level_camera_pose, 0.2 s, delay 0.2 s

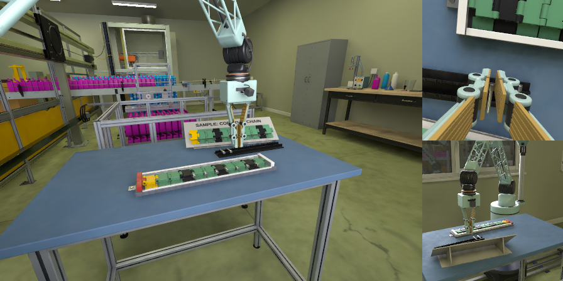R 101 256 771, 1 100 0, -95 1 -32, 9. Camera 324, -1 31 95, 100 3 0
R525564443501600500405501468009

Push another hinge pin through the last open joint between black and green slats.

R513563423500600500405500468000
